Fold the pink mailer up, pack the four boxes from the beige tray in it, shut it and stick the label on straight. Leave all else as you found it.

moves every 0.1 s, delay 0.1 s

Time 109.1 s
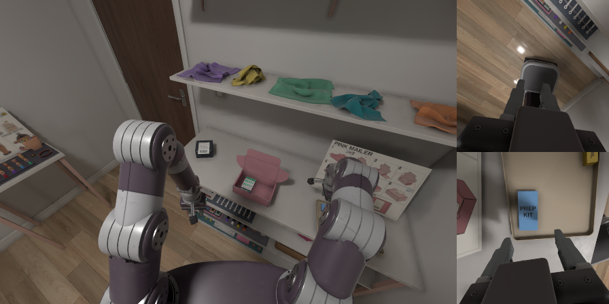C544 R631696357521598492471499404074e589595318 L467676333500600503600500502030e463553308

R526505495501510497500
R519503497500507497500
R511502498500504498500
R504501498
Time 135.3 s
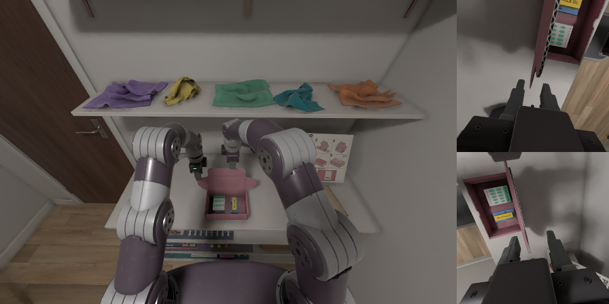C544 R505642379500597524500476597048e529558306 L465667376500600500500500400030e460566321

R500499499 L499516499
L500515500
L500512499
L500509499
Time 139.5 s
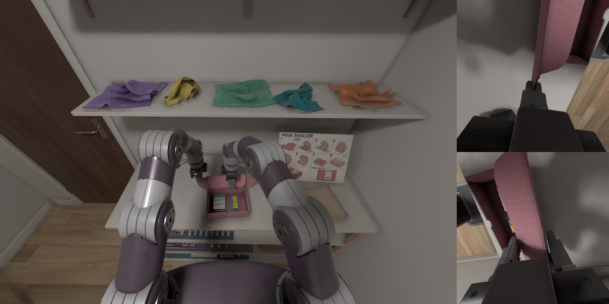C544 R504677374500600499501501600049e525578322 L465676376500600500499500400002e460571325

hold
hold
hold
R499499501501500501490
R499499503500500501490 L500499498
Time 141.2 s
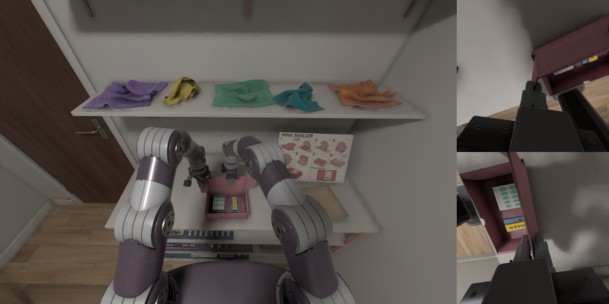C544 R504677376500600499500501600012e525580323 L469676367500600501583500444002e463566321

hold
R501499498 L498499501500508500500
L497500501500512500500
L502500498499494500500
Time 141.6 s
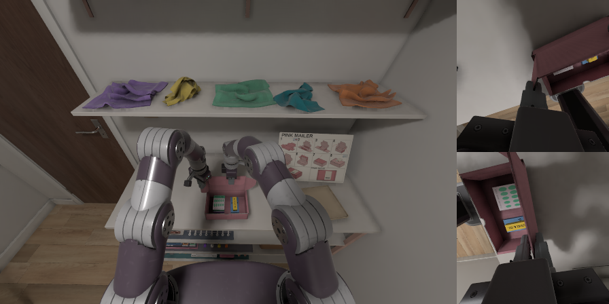C544 R504677376500600499500501600012e525580323 L469676368500600501580500441002e463566321

R501500499501499500500 L509500493499471500500
L513500492499460500500
L514500494499459499500
L514500497499463499500
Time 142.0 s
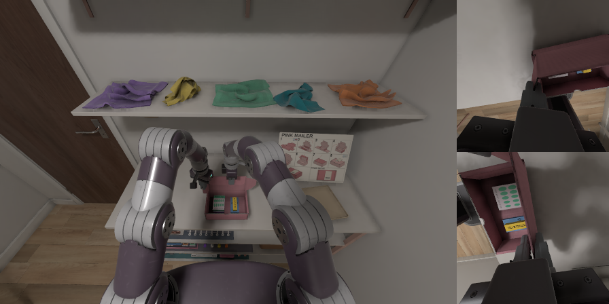C544 R505677376500600500500500600012e525579323 L472676366500600501595501469002e465566320

L512500498499469499500
L507500499499482499500
hold
hold
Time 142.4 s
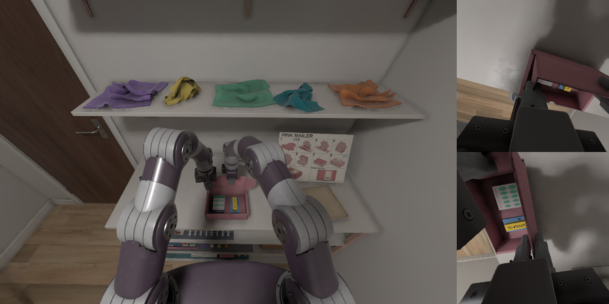C544 R505677376500600500500500600012e525579323 L476676366500600501599500513002e467566320

R500499499500500500528
hold
hold
R500499499
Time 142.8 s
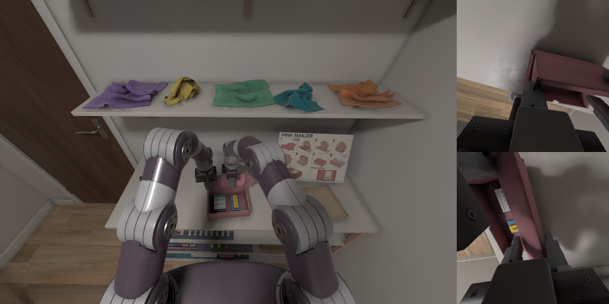C544 R505677376500600500500500600040e525579323 L476676366500600500599500513002e467566320

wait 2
R500498498
R501495493
R502490488
R502480490 L501500498500499500500
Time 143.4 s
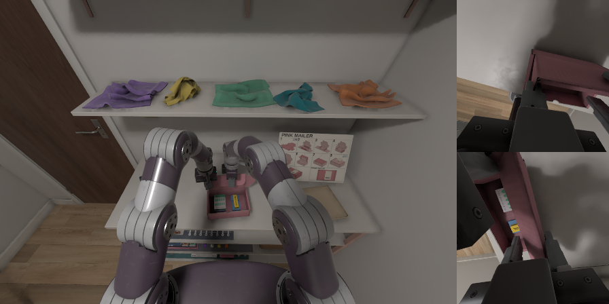C544 R505676374500600500500500600040e525576321 L476676366500600500599500513002e467566320

R505471496
R516471501
R530477504
R541489506
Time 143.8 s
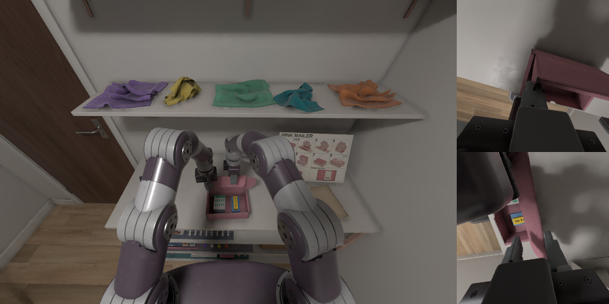C544 R510665373500600500500500600040e530569318 L476676366500600500599500514002e467566320

R546501506
R542506504
R535505503
R526503502
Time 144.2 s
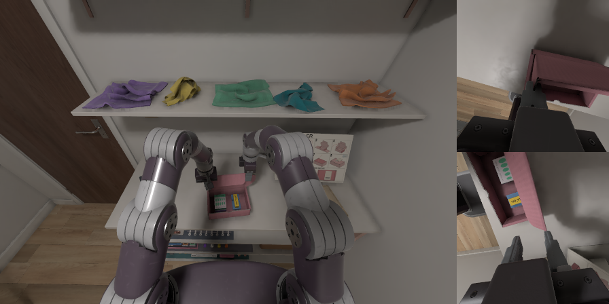C544 R526664376500600500500500600040e537569319 L476676366500600501599500514002e467566320

R519502501
R510501501
R503500500
hold
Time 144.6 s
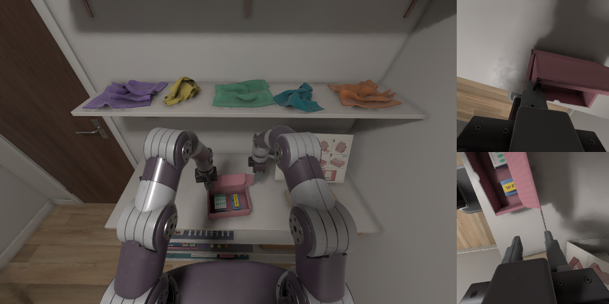C544 R535666377500600500500500600040e542569320 L476676366500600501599500514002e467566320

hold
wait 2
R499499498
hold
hold
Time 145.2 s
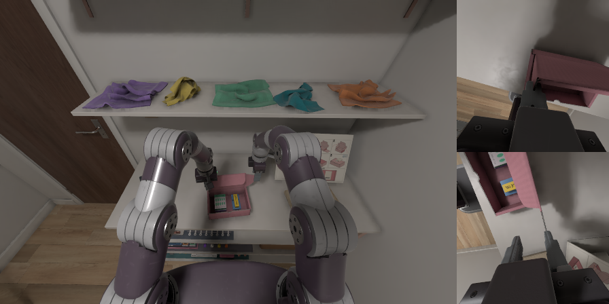C544 R535666377500600500500500600040e542569320 L476676366500600501599500514002e467566320

hold
R500501505
R499504512500501501500
R499509516
R499513515
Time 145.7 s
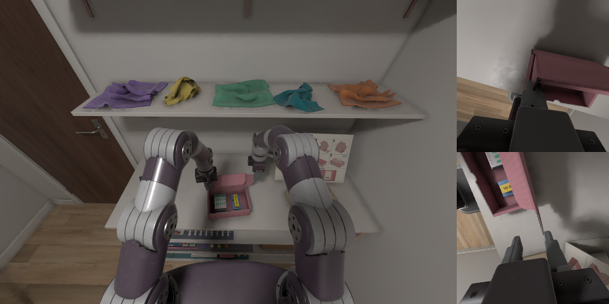C544 R535667380500600500500500600040e542571322 L476676366500600501599500514002e467566320

R499514509
R499514502
R500512499
R500509498
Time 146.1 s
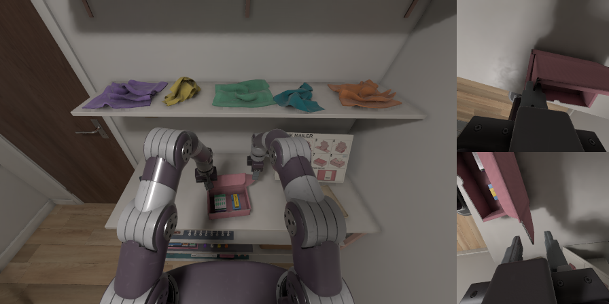C544 R534673384499600500501500600040e541578326 L476676366500600500599500514002e467566320

hold
hold
R500499499
hold
R500499499500500500460
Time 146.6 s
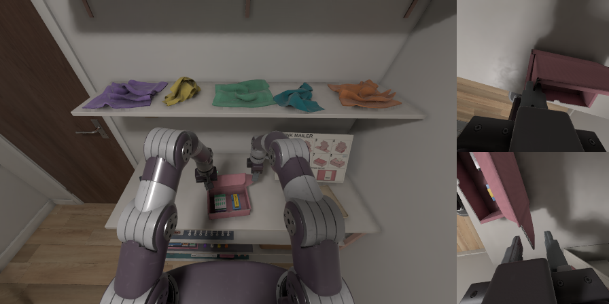C544 R534676384499600500501500600040e541579327 L476676366500600501599500514002e467566320

hold
hold
R500499499500501500500
R500499497500503500500
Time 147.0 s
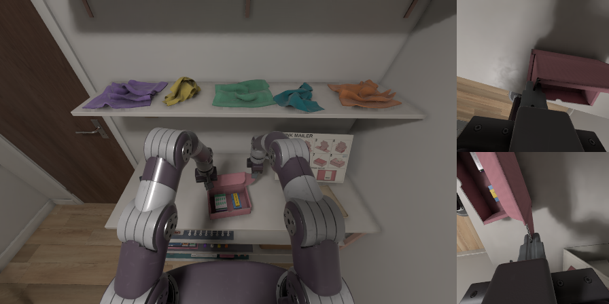C544 R534676384499600500501500600002e541579326 L476676366500600500599500514002e467566320

R499499494500512500500
R499499490499522500500
R497499487499531500500
R495499485498538500500
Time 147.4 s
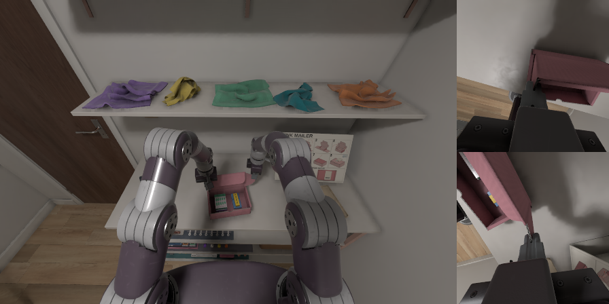C544 R534676381499600501525499597002e541576324 L476676366500600500599500514002e467566320

R493499485498540500500
R491499486498541500500
R490499488498541500500
R489499490498541500500
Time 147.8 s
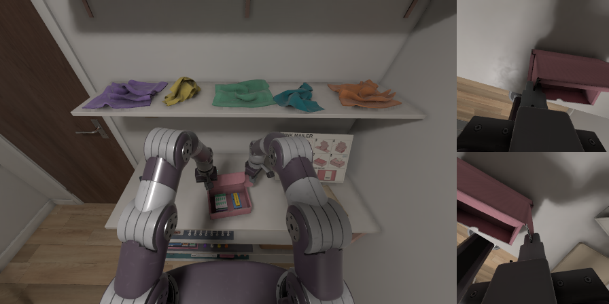C544 R530676376499600502576500565002e539573322 L476676366500600500599500513002e467566320

R487499492498542500500
R487499494498541500500
R488499497498538500500 L498500499
R490499499498533500500
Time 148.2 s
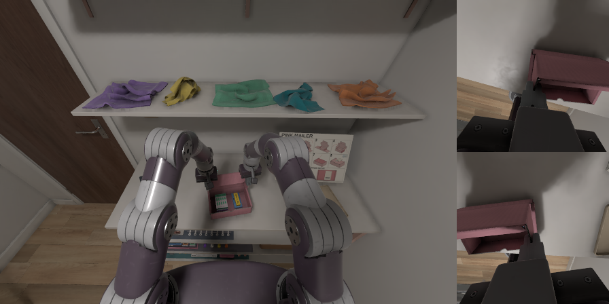C544 R524676373500600501599500510002e535573321 L477676366500600500599500513002e467567320

R495499499499520500500
hold
hold
hold
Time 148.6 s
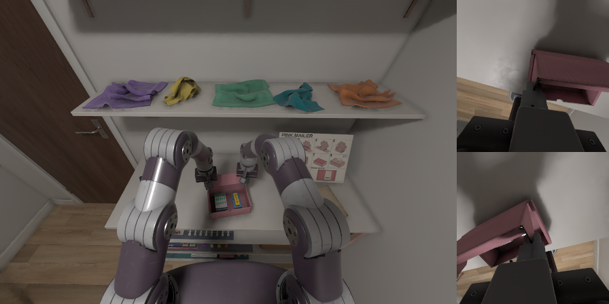C544 R522676373500600501599500488004e534573321 L476676366500600500599500514002e467566320

hold
Re500499506 Le500502501
hold
Re499497508 Le500501500
hold
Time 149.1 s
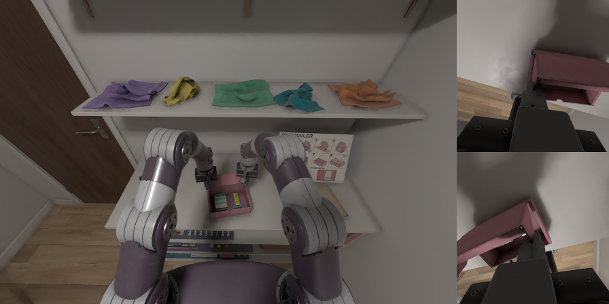C544 R522676373500600501599500488004e534571322 L476676366500600500599500514002e467567320

R500499500500501501500e500497505 L500500498501498500500e500501499
R500501496505494501500e501499503 L501502494506491500500e502494496
R501504491511487501500e501488491 L501505490512485500500e502494496
R502507486516491503500 L501507487515488497500e501490490
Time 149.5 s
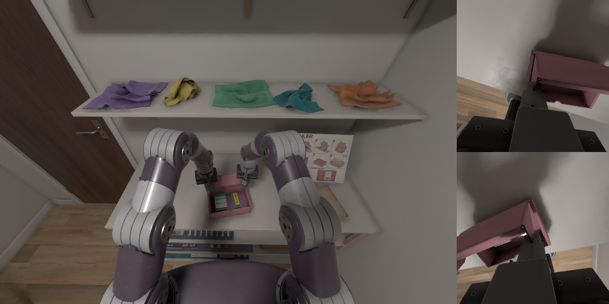C544 R522678371498600510600502500002e534568320 L477678364499600510597498524002e468565317

R504508485517498504500 L500508485515495495500e499494490
R504507489513500503500 L499506488511498497500
R503505494508501502500 L500505491507498499500
R502504497506502502500 L501506491506498500500
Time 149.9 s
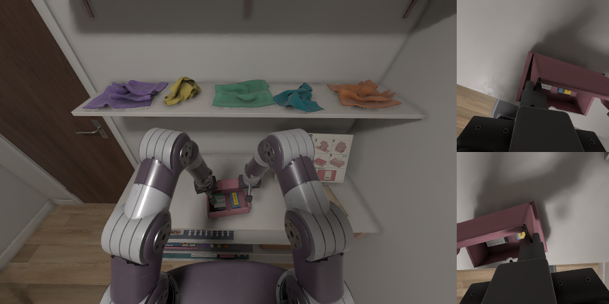C544 R523680367494596529600505505002e535565317 L477680361500596528596493525002e469563312

R501504496506501502500 L500506491507498501500
R501503494506501501500e500501501 L499505491507498501500e498515475
R500503494506502501500e498500503 L498504492507498502500e498514478
R499504496506502501500 L497504494507498502500
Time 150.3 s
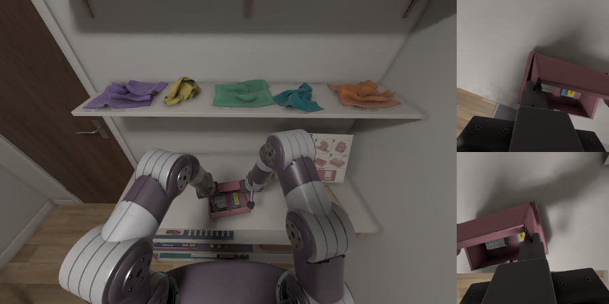C544 R524681366492592539600506506002e535565317 L478682359496593537597494525002e469569302

R500505496508501501500 L497506495509499503500
R502507494510499501500 L497508493512501503500
R503508493512498500500e501506504 L496509490513501504500e496524473
R504509493513497500500 L496510491514502505500
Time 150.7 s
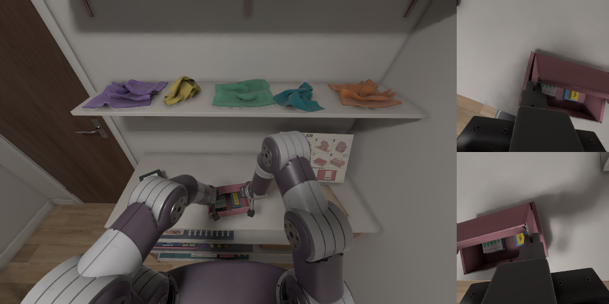C544 R524684364491586551599505509002e534567317 L478684357493587549597496522002e467576292

R505511494514496499500 L497512493515504506500e508512500
R506511495515496498500 L497512494515504507500e512511508
R505509496512497499500 L498510495513503505500
R504506496508498499500 L498507495509502504500e508511505
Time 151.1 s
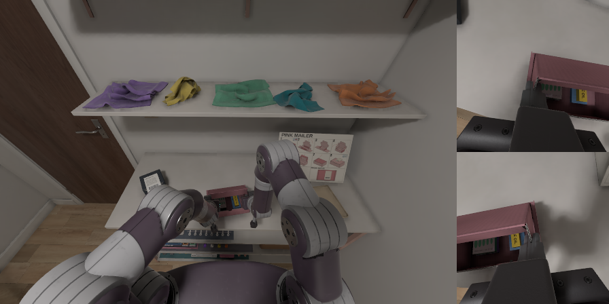C544 R525689361489572569599499517002e532579322 L477689354489572568599501514002e470583289

R502502497504499500500
hold
hold
R501499500
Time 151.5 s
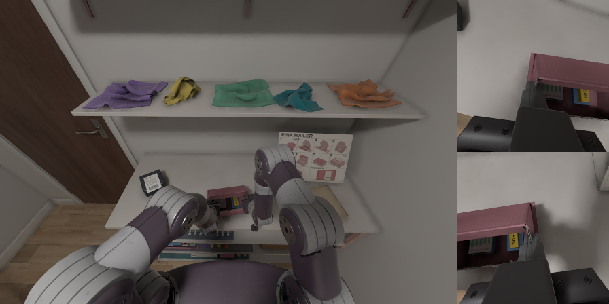C544 R526690361488569571598498518002e531582323 L477690354489570571599502513002e472585291

R500499499500500500500 L498502498
hold
R500499499
hold
R500499499500500500500
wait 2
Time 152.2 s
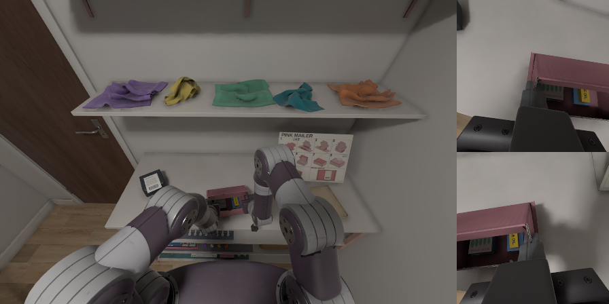C544 R526690361489569572598497518002e531582323 L477690354489570571599502513002e472585291

hold
R500499499500500500540
R501499500500500500540
R501499500499499501529
hold
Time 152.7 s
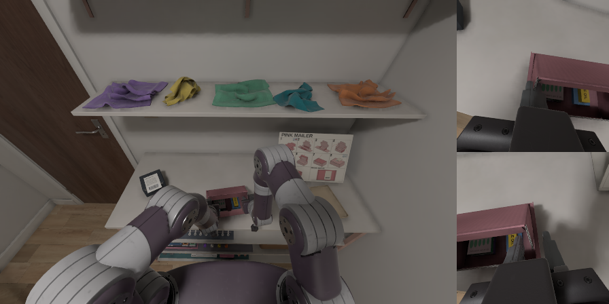C544 R526690361489569572598498518042e532581323 L476690353488570571599503514002e472585291

R500499500500500500500
hold
hold
hold
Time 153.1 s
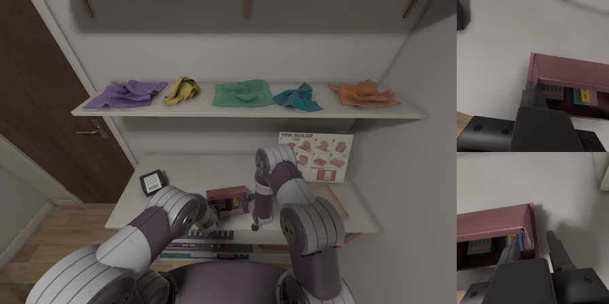C544 R526690361488569571598498518048e532581323 L476690353488570571599503514002e472585291

R500499498499500500500
R499493493495500499500
R497486488490499498500
R495480484485492493500
R494474484483483487500
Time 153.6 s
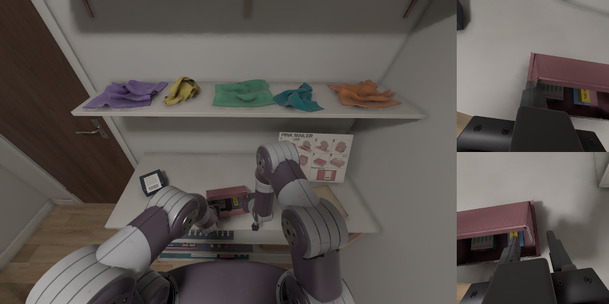C544 R525686358489577563598497520048e533570318 L476690354488570571599503514002e472585291

R494474487484475483500
R494477491486470482500
R492481497488467484500
R490484502489466486500
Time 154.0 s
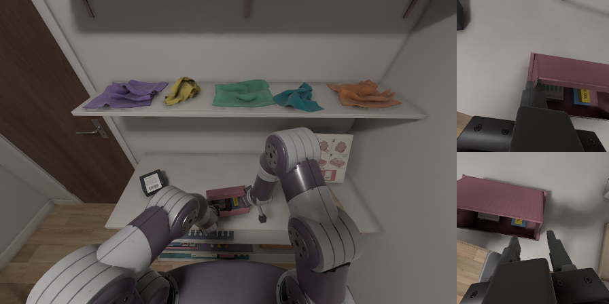C544 R523676353490591541580482558048e534557309 L476690354488570571599503514002e472585291

R492490505492471488500
R493495506495478492500
R493497506496482493500
R492497507496481494500
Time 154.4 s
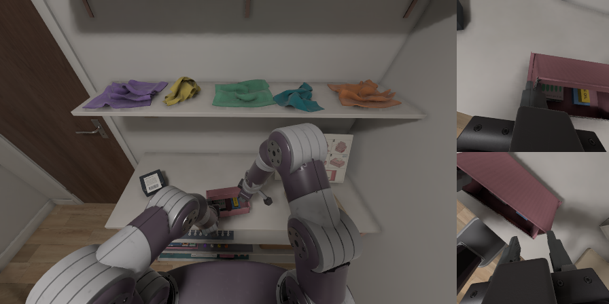C544 R519672356492596527547480586048e533556309 L476690353488570571599503514002e472585291

R489498511495475493500
R486498515493469491500
R487498515493468491500
R489499513494471493500
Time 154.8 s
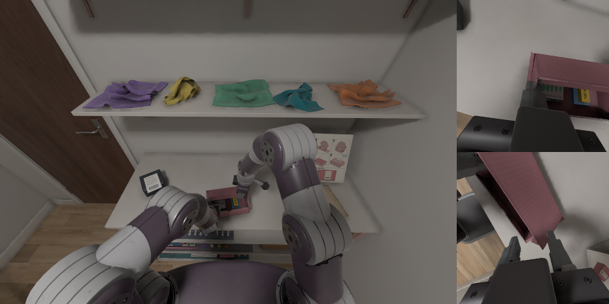C544 R514672361496599515507485599048e530560314 L476690353488570571599503514002e472585291

R493499508497482496500
hold
hold
hold
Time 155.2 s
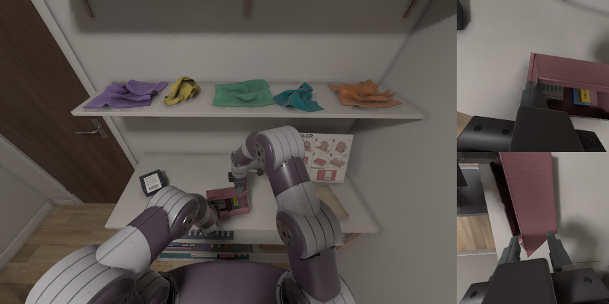C544 R512672364498599510484489598048e529562315 L476690353488570571599503514002e472585291

hold
R499504501500500500528
R499510503
R499515503
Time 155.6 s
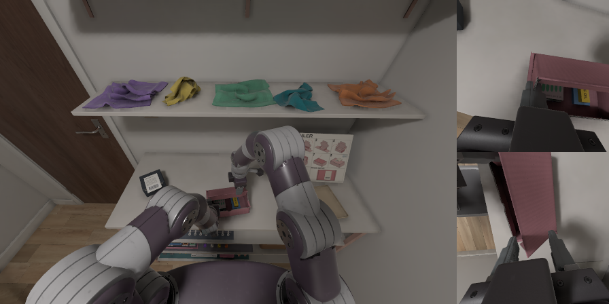C544 R511673365498599510484490598077e528564317 L476690353488570571599503514002e472585291

R500520502
R500522500
R500523499
R500520499
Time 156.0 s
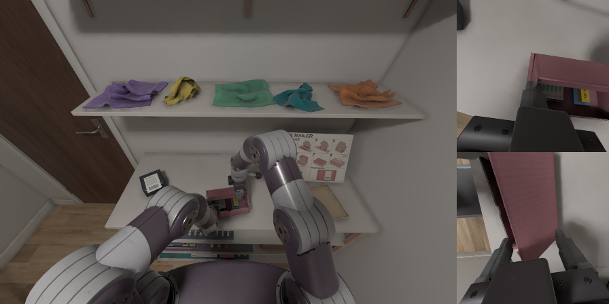C544 R511682366498599510484490598076e526571321 L476690353488570571599503514002e472585291

R500515499
R500510499
R500507499
R500504499
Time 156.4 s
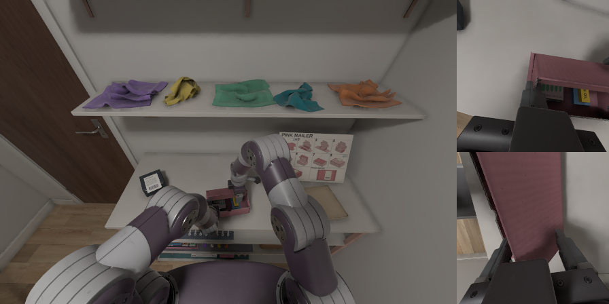C544 R511689366498599510484489598076e526574323 L476690353488570571599503514002e472585291

hold
R500499499
hold
L500500500501500500522
hold
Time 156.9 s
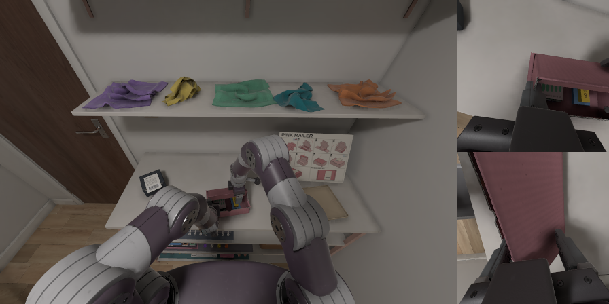C544 R511690366498599510484489598076e526575323 L476690353488570571599503514002e472585291

R500500498 L500499499
Le501496504
Re500501500 L500497498e503496506
R501501498e501502500 L501492493500500500500e504490503
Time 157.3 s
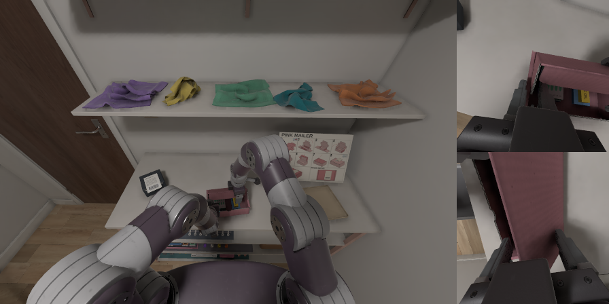C544 R511690366498599511484489598077e526574323 L476690353488569571599502514024e472585291

Re499503501 L502486487e504484497
Re500502500 L503483482e504481492
R501501497e500502499 L503481481499500500500e504478492
R501503496 L503480484494498498500
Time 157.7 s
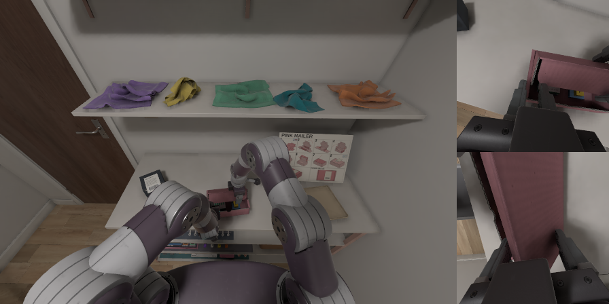C544 R511690366498599511484489598077e526575323 L477685347489569571599502513024e474579290

R501505495499500499500 L500481489490497496500
R501507494 L490484490491498497500
R501509493 L480487489493500498500
R502509492 L474487487494500499500
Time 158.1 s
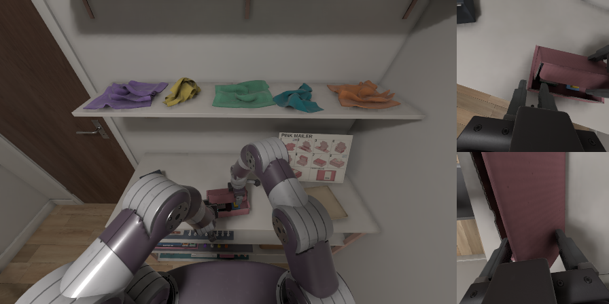C544 R511692365498599512484488598077e525576323 L474677342491579561599499515024e468566285

R502509493 L472487486495499500500
R502509494 L476489488496499500500
R501509495 L482491491496500500500
L491495496
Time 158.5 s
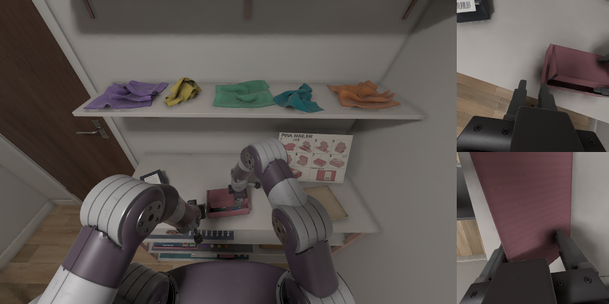C544 R512694364498599512484488598077e526577324 L465673337492582557599499515024e462561281

Re499504501 L497499499e501496507
hold
hold
R502505493497500499515
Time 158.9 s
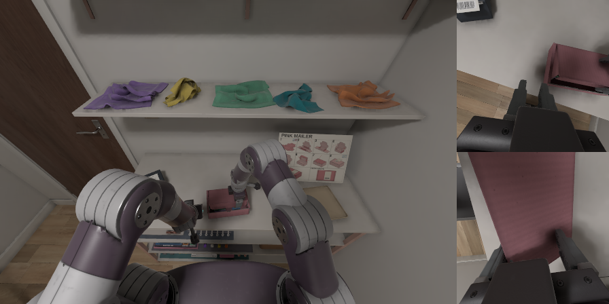C544 R512695363498599512485488598077e525578323 L463672336491583555599500515024e461559282

R503506489496500499500
R502507488494500499500
R502507491494500499500
R502507492494500499500
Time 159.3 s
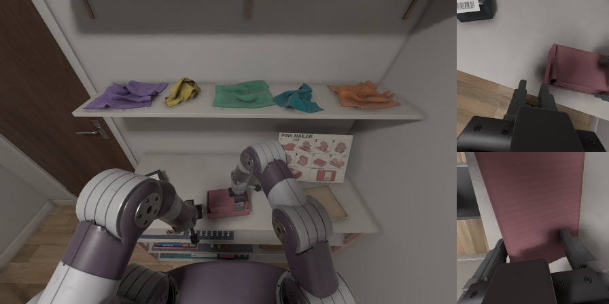C544 R512697360498600508485492599092e525579324 L463672336491583555599500516024e461559282

R502507492494500498500
R501507494495500499500
R501507496496500499500
hold
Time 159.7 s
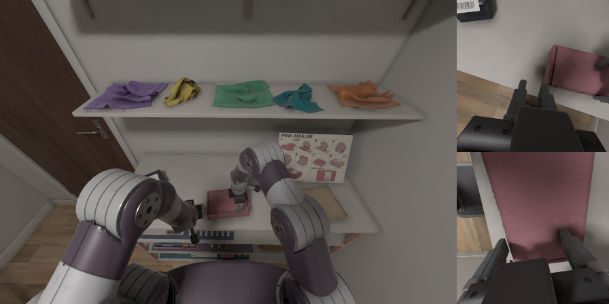C544 R512699359500600502485498599092e525581325 L463672336491583555599500516024e461559282

R501504496497500500500
hold
hold
R501504497
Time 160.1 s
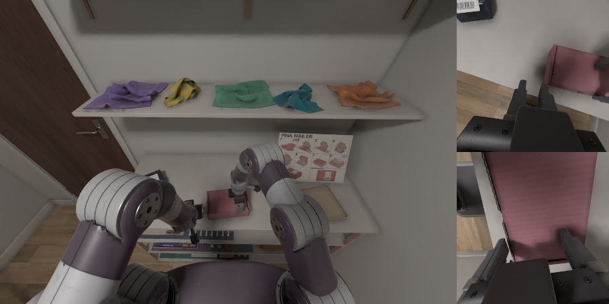C544 R512699359499600502484498599092e525581325 L463672336491583555599500516024e461559282

R501505497
hold
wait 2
R501506497
R501507497
